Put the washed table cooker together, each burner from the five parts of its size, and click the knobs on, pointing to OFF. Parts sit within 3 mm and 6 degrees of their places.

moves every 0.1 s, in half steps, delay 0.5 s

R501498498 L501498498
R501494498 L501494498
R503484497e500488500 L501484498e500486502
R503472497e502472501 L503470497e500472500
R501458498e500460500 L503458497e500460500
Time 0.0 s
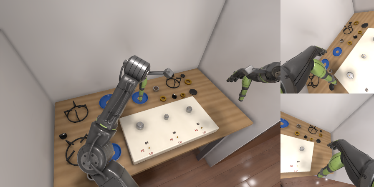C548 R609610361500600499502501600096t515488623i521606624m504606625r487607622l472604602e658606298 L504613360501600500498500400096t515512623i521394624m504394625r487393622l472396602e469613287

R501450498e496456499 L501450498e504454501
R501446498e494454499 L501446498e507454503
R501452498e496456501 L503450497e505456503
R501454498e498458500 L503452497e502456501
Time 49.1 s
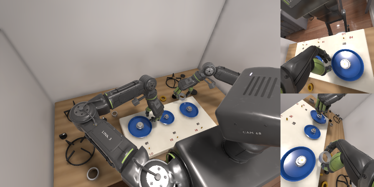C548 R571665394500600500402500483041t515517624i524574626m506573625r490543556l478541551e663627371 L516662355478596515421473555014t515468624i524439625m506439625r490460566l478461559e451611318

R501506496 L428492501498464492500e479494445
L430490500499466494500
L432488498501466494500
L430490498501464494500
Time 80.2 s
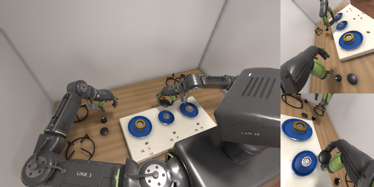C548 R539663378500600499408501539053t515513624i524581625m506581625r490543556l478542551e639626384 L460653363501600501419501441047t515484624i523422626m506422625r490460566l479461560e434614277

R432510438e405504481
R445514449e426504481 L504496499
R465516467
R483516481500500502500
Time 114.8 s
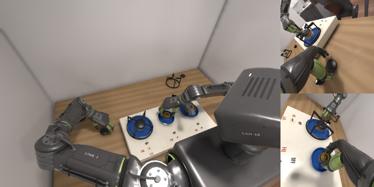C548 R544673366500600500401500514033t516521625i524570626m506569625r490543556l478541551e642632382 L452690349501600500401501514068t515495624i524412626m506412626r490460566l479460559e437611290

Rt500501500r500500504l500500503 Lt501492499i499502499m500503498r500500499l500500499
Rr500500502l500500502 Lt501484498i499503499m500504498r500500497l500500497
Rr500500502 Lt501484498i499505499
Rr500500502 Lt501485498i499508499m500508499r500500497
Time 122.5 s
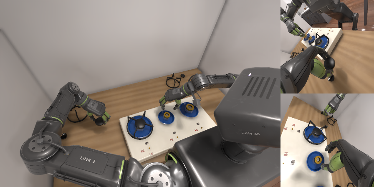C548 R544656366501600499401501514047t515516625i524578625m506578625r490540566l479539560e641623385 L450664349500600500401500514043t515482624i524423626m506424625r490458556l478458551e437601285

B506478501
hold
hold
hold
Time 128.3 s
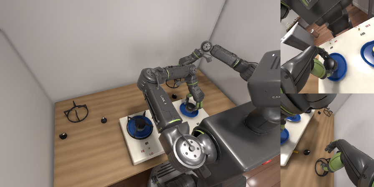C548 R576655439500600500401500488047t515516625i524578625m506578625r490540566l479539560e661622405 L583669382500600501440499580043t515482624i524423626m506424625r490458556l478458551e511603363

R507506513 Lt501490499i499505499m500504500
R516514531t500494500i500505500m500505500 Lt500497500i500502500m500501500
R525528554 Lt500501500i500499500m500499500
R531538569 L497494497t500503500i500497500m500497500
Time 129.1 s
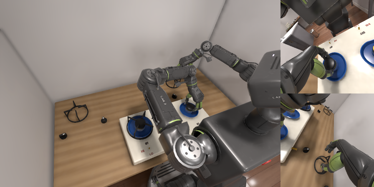C548 R578658444500600500401500488052t515513625i524581626m507580625r490540566l479539560e661623405 L583670382500600501440499580045t515483624i524423626m506423625r490458556l478458551e512604363

R511512522502526500500 L428466507500470500500r500500504l500501503e434480464
R511514520502534500500 L419474507500466500500r500500503l500500502e428486457
R511514522500538500500 L418480509500464500500e432488455
R511514522500540500500 L418484509500464500500r500500502l501500502e435492452
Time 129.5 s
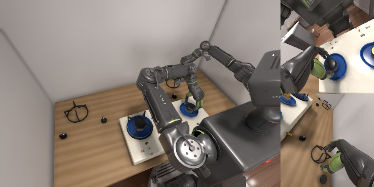C548 R586667460500600499401500488058t515510625i524583625m507583625r490540566l479539560e654625406 L582665382500600501438499579057t514489624i524417626m506417625r490458558l478459552e510603362

R511516522500540500500 L416488510500464500500r500500502e439496449
R511516522502538500500 L416488510500462500500l500500502e444496447
R509514522502538500500 L416488510500464500500r500501501e451496448
R511514520500538500500 L416490510500464500500r500501501e455500449
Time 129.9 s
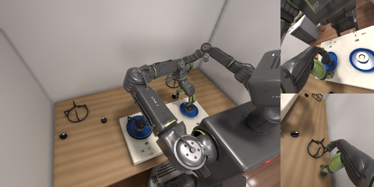C548 R588671465500600499400500506058t515510625i524583625m507583625r490540566l479539560e655626406 L569660384499600501425499566059t514490624i524416626m506416625r490458562l478460556e497597355

R509514520500538500500 L416490510500464500500e459500450
R509518520500538500500 L416492510500464500500r500501501e464500451
R511518520500538500500 L414494510500462500500l501501501e468500452
R511518520500538500500 L416494510500462500500
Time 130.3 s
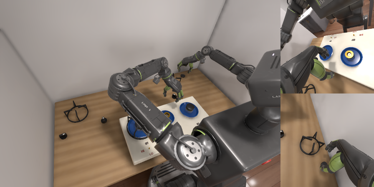C548 R591675472500600499407500538058t515510625i524583625m507583625r490540566l479539560e659627405 L549657387500600500408500539059t515490624i524416626m506416625r490458565l478460558e483595343

R510520518502534500500 L418494509500464500500
R508520517502528500500 L416494510500464502500
R507522513500518500500 L416496510500464502500
R504520509 L416494510500464500500e487500470
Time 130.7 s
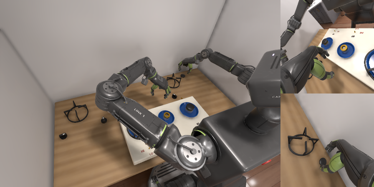C548 R593679477500600499422500562058t515510625i524583625m507583625r490540566l479539560e661628404 L530655390500600500401500513059t515490624i524416626m506416625r490460566l478460559e474595332

R502514501 L418496509500464500500e490498474
R502504500e494496501 L418494509500464500500e490502476
R501498498 L418496509500464500500e491506481
L418496509500464500500e494502485
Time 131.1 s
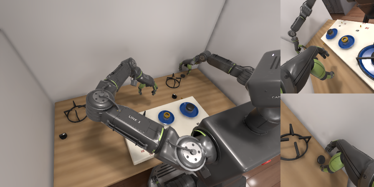C548 R595683481500600499437500578058t515510625i524583625m507583625r490540566l479539560e660629404 L514654392500600500401500488059t515490624i524416626m506416625r490460566l479461560e468596322

L424498510500468500500
L432496510500476502500
L452498505500486502500
L470498503
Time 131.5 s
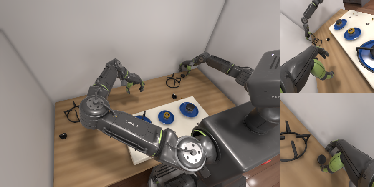C548 R596687482499600499439500579058t515510625i524583625m507583625r490540566l479539560e659630404 L494653396501600500409501459059t515490624i524416626m506416625r490460566l479461560e465596315

L488498501
hold
L501496498
R501498498
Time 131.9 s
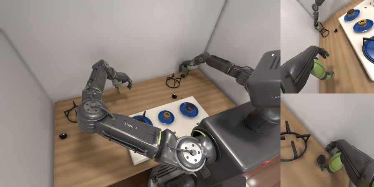C548 R595687482500600499439500579058t515510625i524583625m507583625r490540566l479539560e659630404 L478653398501600500420501441059t514490624i524416626m506416625r490460566l479461560e464597312

L501498498
hold
R501498498 L504500499
R504498499
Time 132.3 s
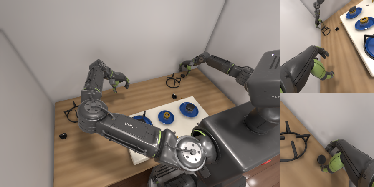C548 R595687482500600499439500579058t515510625i524583625m507583625r490540566l479539560e659630404 L475653399501600500420501440059t514490624i524416626m506416625r490460566l479461560e464598312

L504498499
hold
hold
hold
R503512497
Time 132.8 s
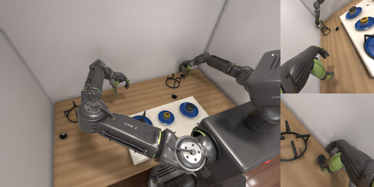C548 R595687482500600499439500579058t515510625i524583625m507583625r490540566l479539560e659630404 L475653399501600500420501440059t514490624i524416626m506416625r490460566l479461560e464598312

R503526497
R503532497
R501528498502500500500t500506500i500494500m500494500
R499522496t500512500i500488500m500488500
R500514498t500512500i500488500m500488500
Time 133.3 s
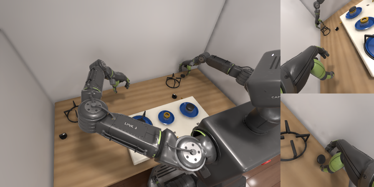C548 R596687482500600499439500579058t515510625i524583625m507583625r490540566l479539560e659630404 L475653399501600500420501440059t514490624i524416626m506416625r490460566l479461560e464598313

Rt500511500i499489500m500488500
R501500498t500501500m500495500
Rt500501499i499498499m500499499
Rt500508498i500497499m500498499r500500498l500501498
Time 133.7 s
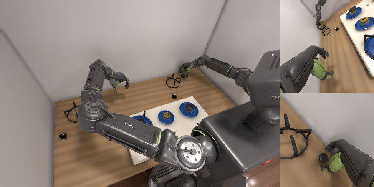C548 R596693482500600499439500579056t515511625i524582626m507582625r490540566l479539560e658633404 L475653399501600500420501440059t514490624i524416626m506416625r490460566l479461560e464598313

Rt501515497i500496499m500496498r500500497l501500497
Rt501515497i499494499m500495498l501501497
Rt501515497i499492498m499493498r500500497l501501497
Ri499491498r500500497
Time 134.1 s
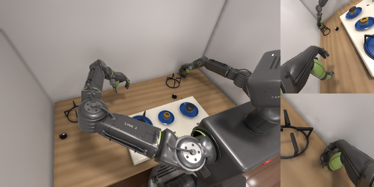C548 R596695482500600500439500579035t515520625i524570626m507570626r490540566l479539560e657634404 L475653399501600500420501440059t514490624i524416626m506416625r490460566l479461560e464598313

R501494498l500500498
R501476498m500493498r500500497l500500498
R501454498
R501432498t502515497r500501497l500501498
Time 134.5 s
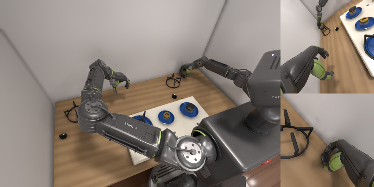C548 R596695482500600500439500579033t515522624i524570626m507570625r490540563l479539557e657634404 L475653399501600500420501440059t514490624i524416626m506416625r490460566l479461560e464598313

R499422494500498500500
R485434489500496500500
R467454481500496500500r500501498l500501498
R442464471500494500500e476480510
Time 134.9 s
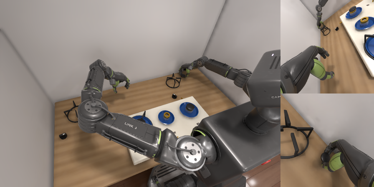C548 R596694482500600500439500579033t515522624i524570625m506570625r490540560l479540555e658633404 L475654399501600500420501440059t514490624i524416626m506416625r490460566l479461560e464598313

R420462457500492500500
R411460447500492500500r499501499
R414462440498490499500
R419462437498488500500
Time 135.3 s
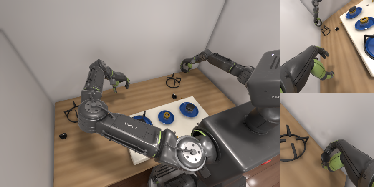C548 R595680481500600500438500579033t515522624i524570625m506570625r490541558l478541553e660628405 L476653399501600500420501440059t515490624i524416626m506416625r490460566l479461560e464598313

R420462433500488500500
R425466427500486500500e466484506
R430468422500484500500e466484506
R435470417500484500500e472490503
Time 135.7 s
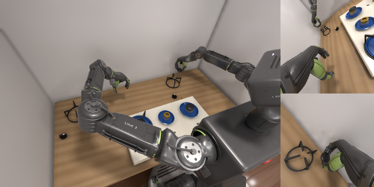C548 R579672474500600500434500575033t515522624i524570625m506570625r490542556l478542551e655624406 L475654399501600500420501440059t514490624i524416626m506416625r490460566l479461560e464598313

R438472412500484500500e469494501
R447476408500482500500e476490502
R452480402499482502500 L504498499
R461486398498484500500
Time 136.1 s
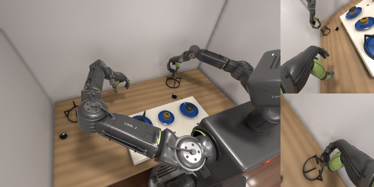C548 R562665459500600499427501569033t515522624i524570625m506570625r490542556l478542551e648621408 L475654399501600500420501440059t515490624i524416626m506416625r490460566l479461560e464598313

R465486395500484500500
R475494395500486500500
R480498392498488500500
R489504392498490500500
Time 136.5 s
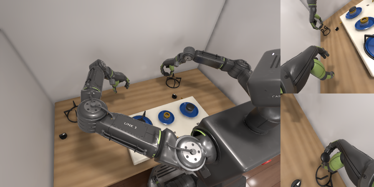C548 R549660443501600500421501561033t515522624i524570625m506570625r490542556l478542551e642619409 L475653399501600500420501440059t515490624i524416626m506416625r490460566l479461560e464598313

R496508390500490500500e481506498
R505514390500490500500e481502498
R509518391500492500500
R515522392498494500500
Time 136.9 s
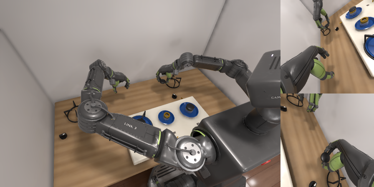C548 R540657421501600500414500551033t515522624i524570625m506570625r490542556l478542551e638619409 L475653399501600500420501440059t515490624i524416626m506416625r490460566l479461560e464598313

R521524396498496500500
R522524412500496500500
R522522429
R517516451
